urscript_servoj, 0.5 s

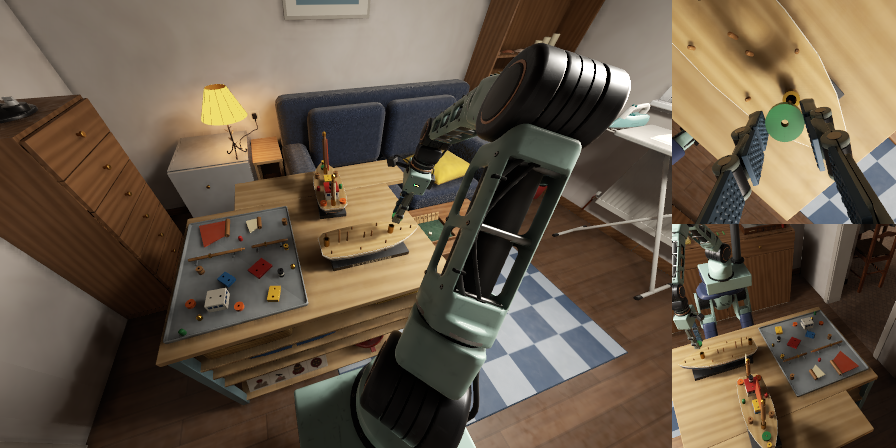R joints 49 34 23 92 -4 56 -88, 497 -247 1008, 8 14 -99, 87 -49 0, 35. Torso joints 394. Base. Head -16 45. Camera -2 113 1533, 68 -19 -71, -27 -96 0
servoj([0.8631, 0.5988, 0.4063, 1.6091, -0.0765, 0.9768, -1.5400])
rq_move(191)
set_torso([0.394])
set_base([0.000, 0.000, 0.0000])
set_head([-0.2770, 0.7846])

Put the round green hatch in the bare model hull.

servoj([0.8642, 0.7406, 0.3631, 1.5322, -0.1127, 0.9108, -1.5584])
rq_move(255)
